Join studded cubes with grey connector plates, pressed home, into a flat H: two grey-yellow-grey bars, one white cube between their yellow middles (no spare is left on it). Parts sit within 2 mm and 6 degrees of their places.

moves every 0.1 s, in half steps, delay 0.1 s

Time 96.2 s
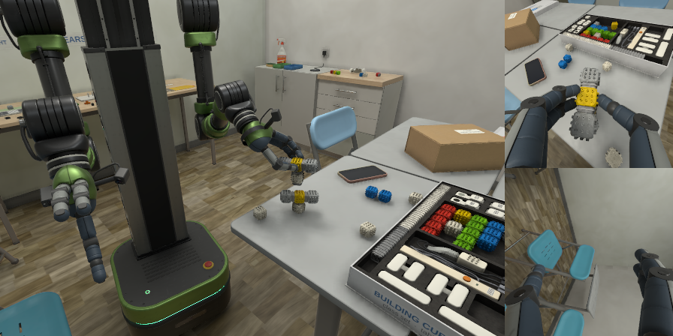C527 R442566325551526418514403478126t500425646i512574647m488574647e378580430 L527578415581559495479520404024t500519643i512479646m488477646e459585505

L536482529502460491500
L529490525501466493500
L518496516
L508498509500490497500
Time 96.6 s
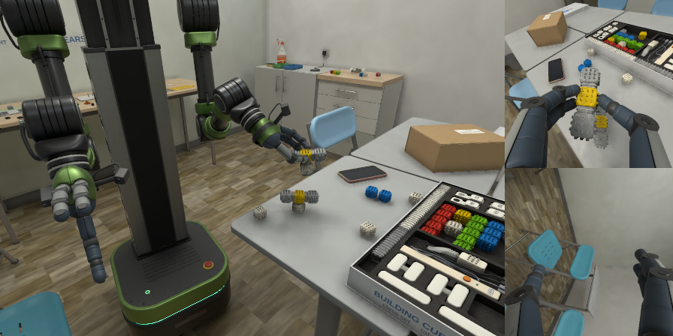C527 R442566325551526418514403478126t500425646i512574647m488574647e378580430 L532576420582555512500522402024t500519643i512479646m488477646e460584500

L502498504
hold
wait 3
L485516487
L471532472502500501500
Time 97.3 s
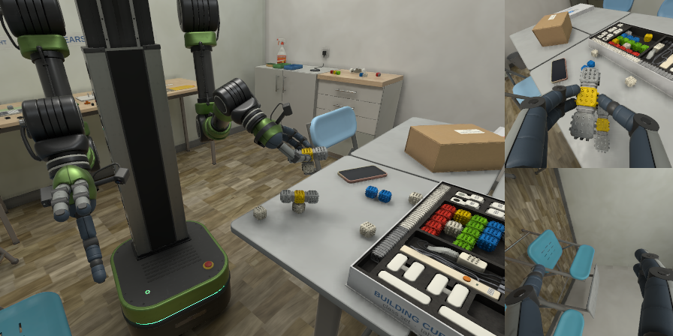C527 R442566325551526418514403478126t500425646i512574647m488574647e378580430 L533576420582555513501522402024t500519643i512479646m488477646e460584500

L462544461
L462542461
L473536474
L485528487
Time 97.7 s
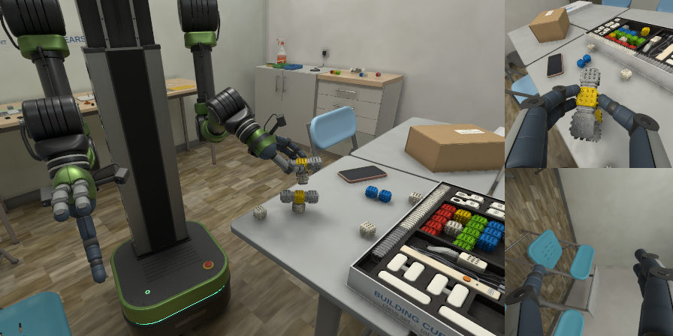C527 R442566325551526418514403478126t500425646i512574647m488574647e378580430 L527582414582555514502522403024t500519643i512479646m488477646e460584499

L497520497
L500512503500500503500
L500506506
L499502507
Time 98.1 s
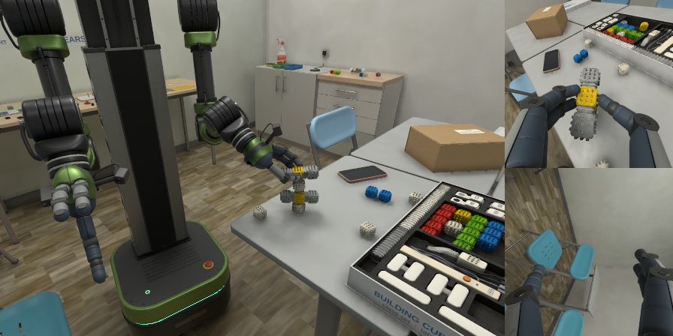C527 R442566325551526418514403478126t500425646i512574647m488574647e378580430 L526586413582556514501522403024t500519643i512479646m488477646e459584499

L502500507
L506498505
L510498506495500506500
L512498508489500512500
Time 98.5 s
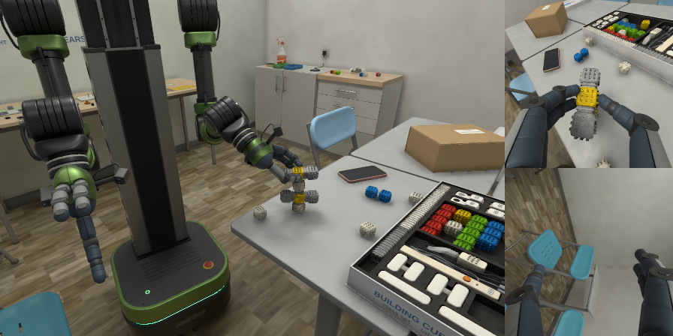C527 R442566325551526418514403478126t500425646i512574647m488574647e378580430 L527586413581556514501523403024t500519643i512479646m488477646e460584500

L514498512483500520500
L514500515482500521500
L511510512486500517500
L506520508
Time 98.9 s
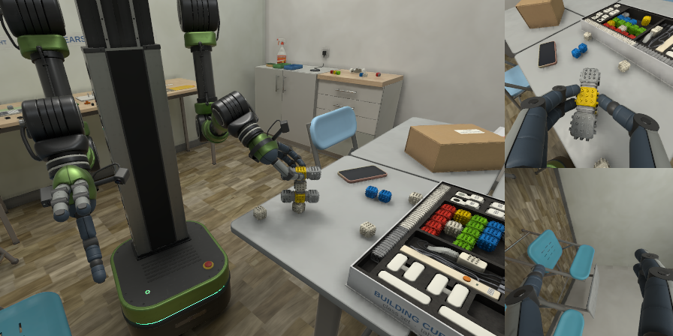C527 R442566325551526418514403478126t500425646i512574647m488574647e378580430 L529586415575565509499514401024t500519643i512479646m488477646e460584502

L503518503
L500516503
hold
hold
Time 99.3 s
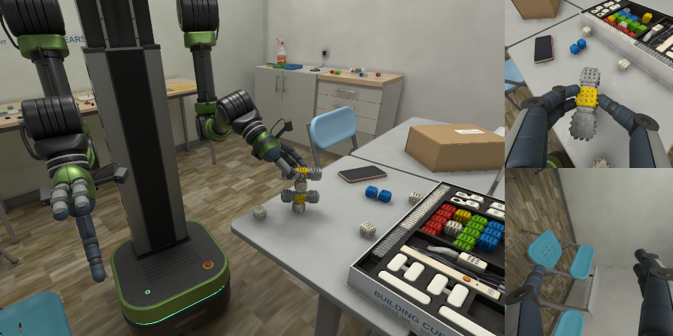C527 R442566325551526418513403478126t500425646i512574647m488574647e378580430 L529587415574567507499511401024t500519643i512479646m488477646e460584502

hold
hold
L502522501
L503528503
L503528503500498503500
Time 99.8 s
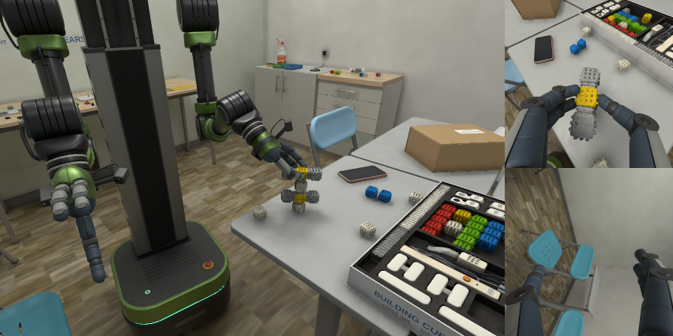C527 R442566325551526418513403478126t500425646i512574647m488574647e378580430 L529587415575566507499511401024t500519643i512479646m488476646e460584502

hold
hold
hold
L500504503
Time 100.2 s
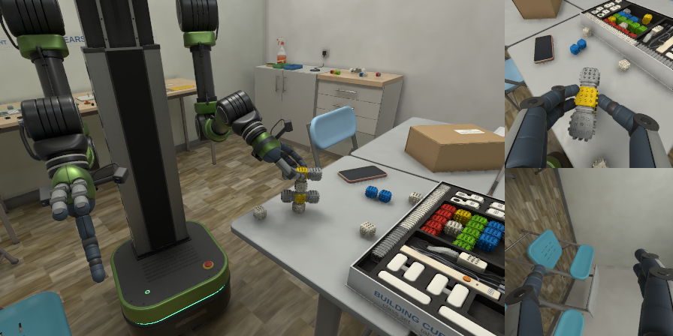C527 R442566325551526418513403478126t500425646i512574647m488574647e378580430 L529587415575566507500511401024t500518642i512478646m488476646e460584502

L500484500
L504482483502490501500
L510484461498480499500
L512494441498468496500
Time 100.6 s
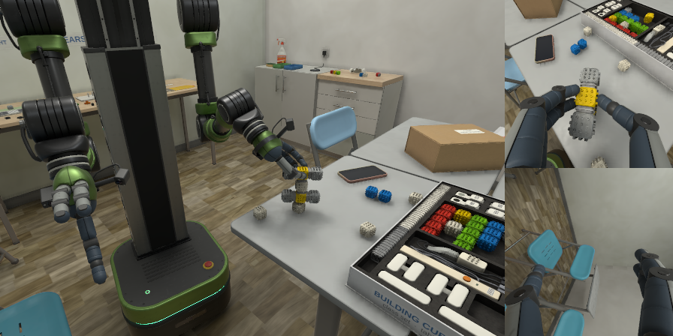C527 R442567325551526418514403478126t500425646i512574647m488574647e378580430 L530586413573567511504512401024t500519642i512479646m488476646e462584497

L512508431498464496500
L511526438500468497500
L510540453500476497500
L505534473
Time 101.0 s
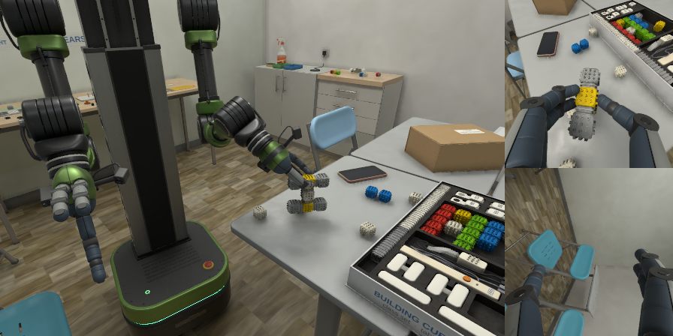C527 R442566325551526418514403478126t500425646i512574647m488574647e378580430 L533589403571566524523511403024t500519642i512479646m488476646e465580484

hold
hold
hold
hold
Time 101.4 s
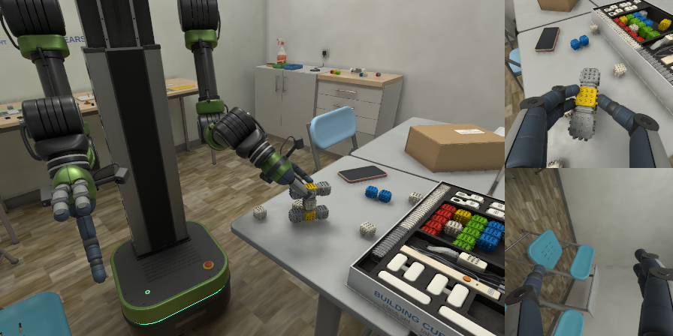C527 R442566325551526418514403478126t500425646i512574647m488574647e378580430 L533591401571565526525511404024t500519642i512479646m488476646e465579483

hold
L499506502500498503500
L499510502502496504500
L499514502
L502514501
L500512503502500501500
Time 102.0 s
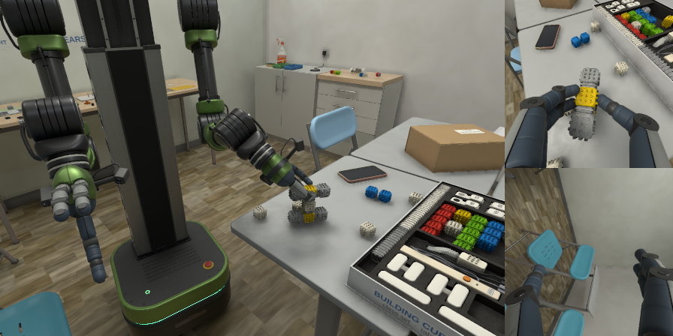C527 R442566325551526418514403478126t500425646i512574647m488574647e378580430 L533593401569567527526512404024t500519642i512479646m488476646e465579482

L500508503
hold
hold
hold
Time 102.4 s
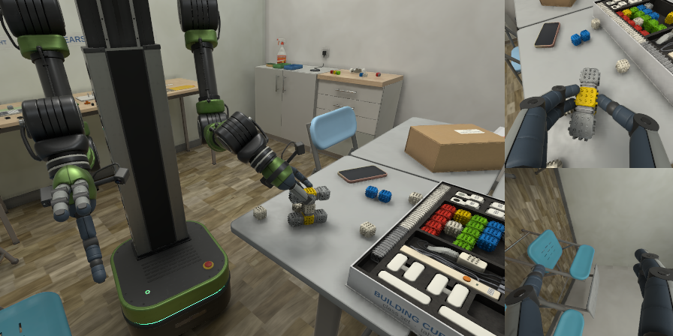C527 R442566325551526418514403478126t500425646i512574647m488574647e378580430 L533595401569567528526513404024t500519642i512479646m488476646e465579482

Lt500480492i500518494m500521493
Lt500493498i500506499m500507499
Lt500501500i500499500m500499500
Lt500502500i500498500m500498500
Lt500503500i500497500m500497500
Lt500503500i500496500m500496500
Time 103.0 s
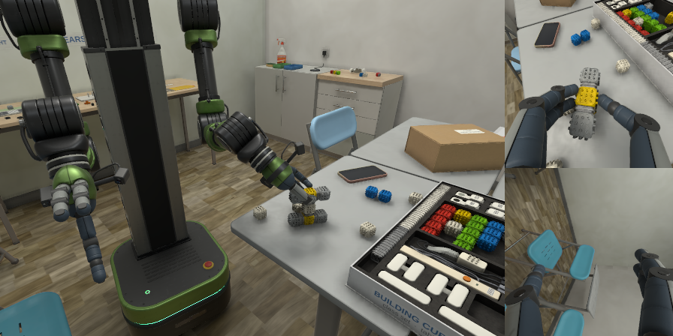C527 R442566325551526418514403478126t500425646i512574647m488574647e378580430 L533595401569567528526513404030t500522643i512476646m488473647e465579482

Lt500508501i500494500m500495499
Lt500508502m500497500
Lt500507502i500496500m500498500
hold
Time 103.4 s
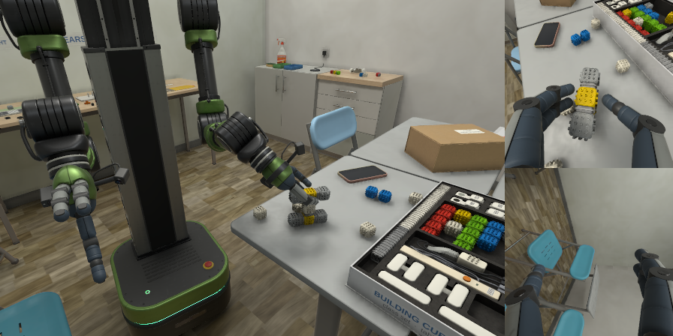C527 R442566325551526418514403478126t500425646i512574647m488574647e378580430 L533595401569567528526513404043t500530645i512470646m488469647e465579482

hold
hold
L499492502498510499500t500509500i500492500m500492500
L499484504496522499500t500517500i500483500m500484500
L499480507494534498500t500524500i500476500m500477500
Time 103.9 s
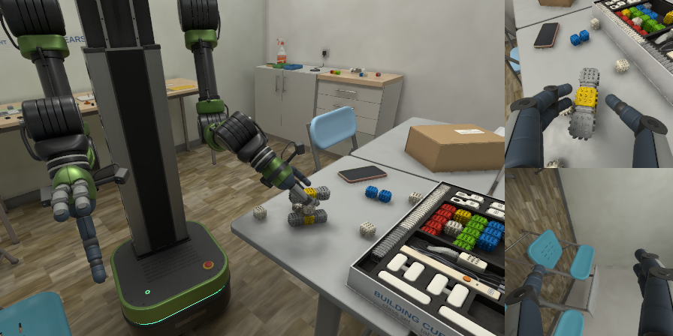C527 R442566325551526418514403478126t500425646i512574647m488574647e378580430 L533594401571567524522512403060t500539645i512462647m488462647e465580484

L499482510493542496500t500526500i500473500m500474499
L501484508493546496500t500523500i500479500m500477499
L501486508493546496500i500485500
L501486508493546496500
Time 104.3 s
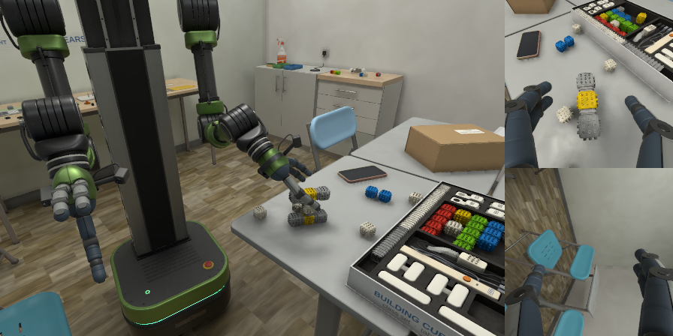C527 R442566325551526418514403478126t500425646i512574647m488574647e378580430 L533591402575566503497508400117t500568646i512434647m488434647e463583494

L499488507493546496500m500497500
L499488507493546496500
L501490508493546496500
L501490508493546496500
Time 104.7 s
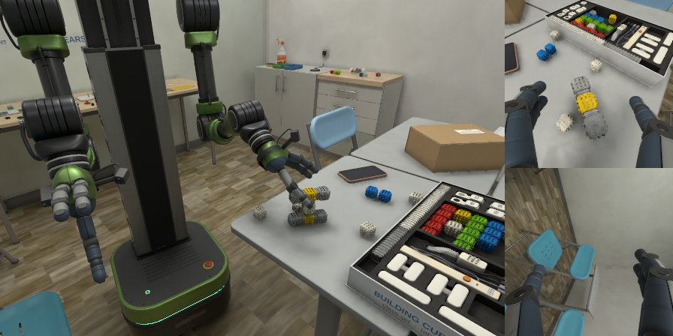C527 R442566325551526418514403478126t500425646i512574647m488574647e378580430 L533589402574564481472505404122t500570646i512431647m488431647e461584502

L502490507493546496500
L502490507493546496500
L502490507493546496500
L502492507493548496500
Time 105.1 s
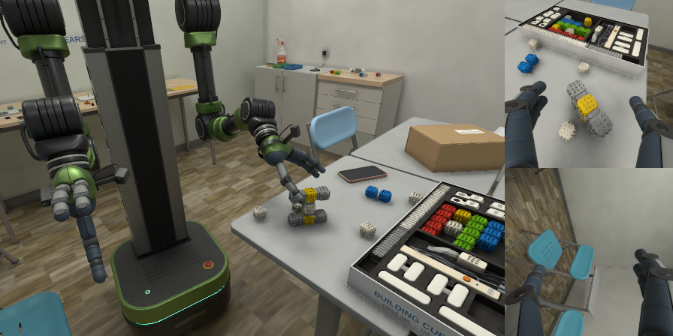C527 R442566325551526418514403478126t500425646i512574647m488574647e378580430 L533588403568561460448502415122t500570646i512431647m488431647e460585507

L502492507493548496500
L503490505493548496500
L503492505493546496500
L503492505491546498500
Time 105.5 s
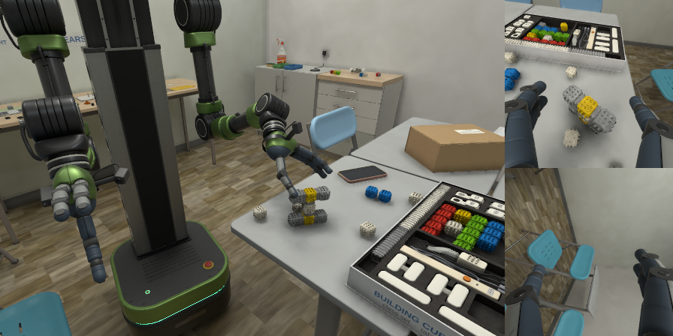C527 R442566325551526418514403478126t500425646i512574647m488574647e378580430 L534587403555558440427500432122t500570646i512431647m488431647e461585508

L503494505491546498500
L503494505493546496500
L503494505493546496500
L503496505493546496500
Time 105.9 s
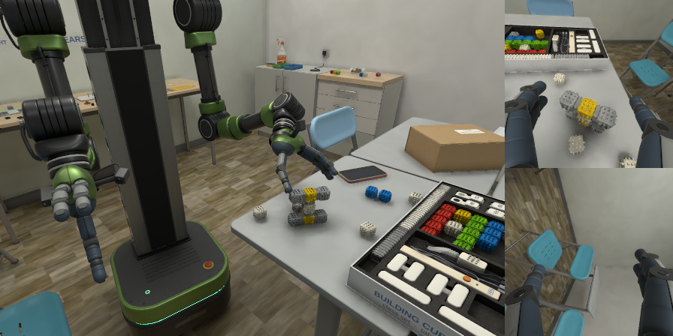C527 R442566325551526418514403478126t500425646i512574647m488574647e378580430 L534586403539554425411499454122t500570646i512431647m488431647e465584506

L503498505494546498500
L503502505494540498500
L502504504494534498500
hold
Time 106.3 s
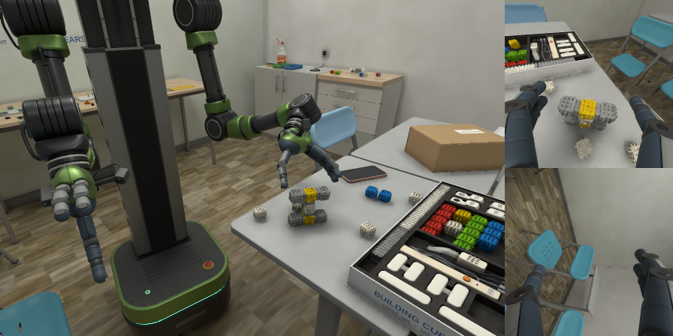C527 R442566325551526418514403478126t500425646i512574647m488574647e378580430 L534586404520551416403500476122t500570646i512431647m488431647e472583503

L500500503498510499500
hold
hold
hold
hold
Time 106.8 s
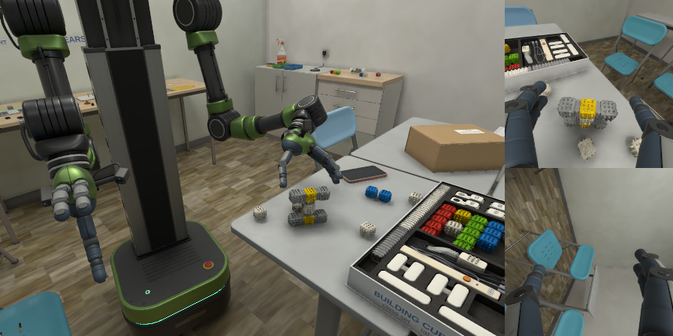C527 R442566325551526418514403478126t500425646i512574647m488574647e378580430 L534586404517550415402500481122t500570646i512431647m488431647e473583502

hold
L499524502
L499548502500502500500
L499560502
L499552502
L499532502
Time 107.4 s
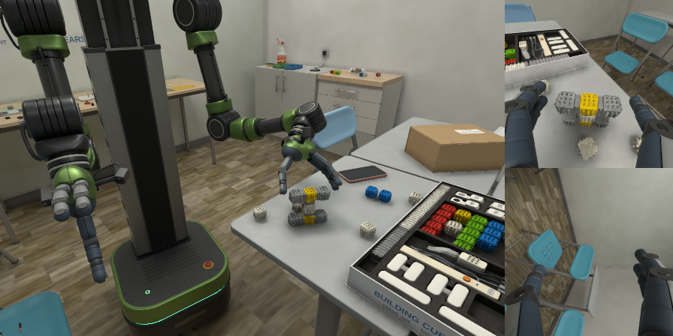C527 R442566325551526418514403478126t500425646i512574647m488574647e378580430 L534593404516550415402500481122t500570646i512431647m488431647e472583503

hold
hold
hold
L499496502t500496500i500503500m500504500
L499494502t500488500i500511500m500512500
